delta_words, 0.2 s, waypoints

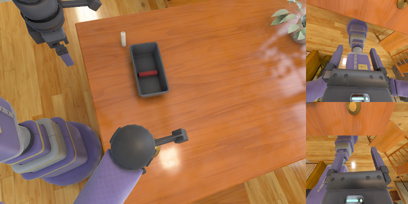R 1 457 26, 0 100 0, 42 0 -91, 68. L -172 406 268, 0 100 0, 42 0 -91, 68. Camera 777, 10 94 32, 99 -11 0

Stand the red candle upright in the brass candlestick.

R down 28 tipaway 0 L down 29 tipaway 0
